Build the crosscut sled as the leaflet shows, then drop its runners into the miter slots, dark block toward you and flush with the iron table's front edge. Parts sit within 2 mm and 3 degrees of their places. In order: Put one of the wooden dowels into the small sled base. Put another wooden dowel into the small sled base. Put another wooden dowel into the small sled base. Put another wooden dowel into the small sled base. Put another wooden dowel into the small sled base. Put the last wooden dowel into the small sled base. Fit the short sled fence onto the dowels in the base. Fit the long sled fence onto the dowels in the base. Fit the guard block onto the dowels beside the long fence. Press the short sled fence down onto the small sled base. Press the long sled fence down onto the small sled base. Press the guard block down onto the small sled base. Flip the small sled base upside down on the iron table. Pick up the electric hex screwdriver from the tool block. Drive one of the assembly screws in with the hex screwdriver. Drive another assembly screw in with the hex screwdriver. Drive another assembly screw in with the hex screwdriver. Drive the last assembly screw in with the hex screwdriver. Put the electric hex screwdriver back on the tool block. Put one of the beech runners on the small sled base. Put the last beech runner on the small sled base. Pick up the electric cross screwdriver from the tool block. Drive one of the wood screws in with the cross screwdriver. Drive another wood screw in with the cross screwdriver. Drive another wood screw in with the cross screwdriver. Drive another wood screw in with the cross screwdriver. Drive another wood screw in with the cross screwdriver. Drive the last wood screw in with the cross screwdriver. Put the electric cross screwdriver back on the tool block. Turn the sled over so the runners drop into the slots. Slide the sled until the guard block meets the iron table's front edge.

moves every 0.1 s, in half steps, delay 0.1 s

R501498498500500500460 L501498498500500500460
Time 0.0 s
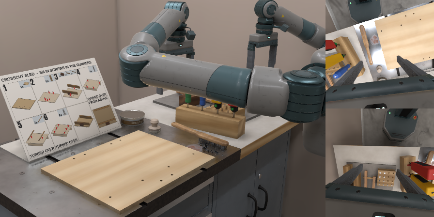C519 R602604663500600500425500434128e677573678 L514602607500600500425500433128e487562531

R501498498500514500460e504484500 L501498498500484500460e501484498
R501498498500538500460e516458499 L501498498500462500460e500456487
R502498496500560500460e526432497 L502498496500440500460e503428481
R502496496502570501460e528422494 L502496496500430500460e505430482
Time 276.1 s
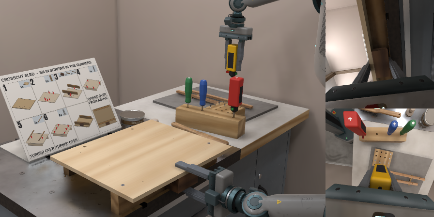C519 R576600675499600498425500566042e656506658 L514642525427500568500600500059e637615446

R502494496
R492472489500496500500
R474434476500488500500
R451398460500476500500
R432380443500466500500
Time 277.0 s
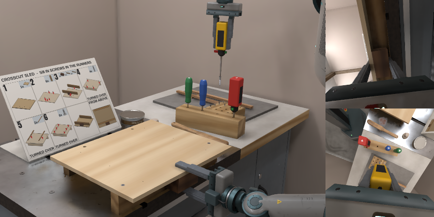C519 R560573662499600498409500542042e647509660 L514642525427500568500600500059e637615446

R412404426500452500500
R398430417500454500500e366524509 Le497500501
R392466412500454500500
R396494414500450500500
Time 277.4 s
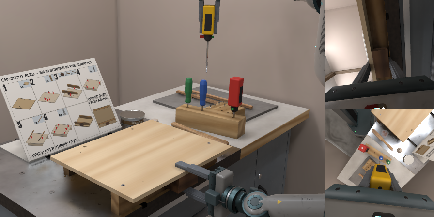C519 R543558649500600498401500515042e627515663 L514642525427501568501600500059e637615447

R401520417500446500500
R397538415500444500500
R391550409499442502500
R384554406499440502500
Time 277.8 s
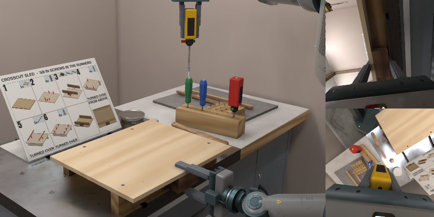C519 R525562635501600498401501483042e604518661 L514642525427500568500600500060e637614447

R383556403499440502500
R382554405501440503500
R382554405501440503500e375526442
R382554405501440503500
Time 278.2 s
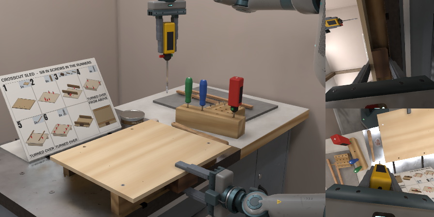C519 R504572619502600497414500449042e581525654 L514642525427500568500600500059e637614447

R382554405501442503500
R382554405501442503500
R396554414501446503500
R418552432501458503500
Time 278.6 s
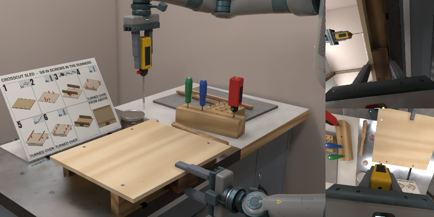C519 R484583603503600498437500422042e560529641 L514642525427500568500600500059e637615447

R448548456501472503500
R477548479
R494538495
hold
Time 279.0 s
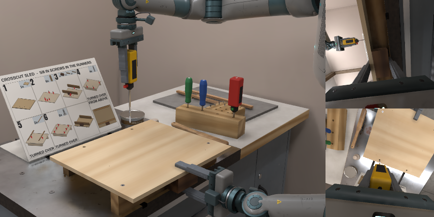C519 R475592595503600499451500413042e550533632 L514642525427500568500600500060e637615447

hold
hold
hold
hold
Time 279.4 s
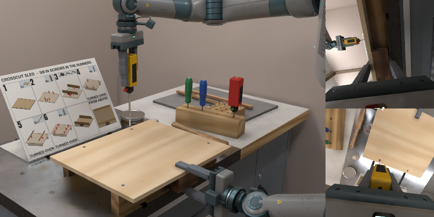C519 R475594596502600499451500413042e550535632 L514642525427500568500600500060e638615447

hold
hold
R504496497
hold
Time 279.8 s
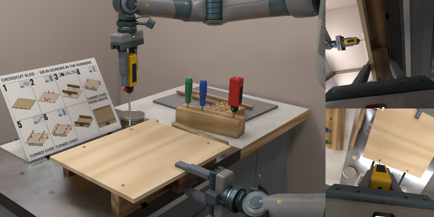C519 R475594596502600499451500413042e550535632 L514642525427500568500600500060e638615447

hold
hold
hold
hold
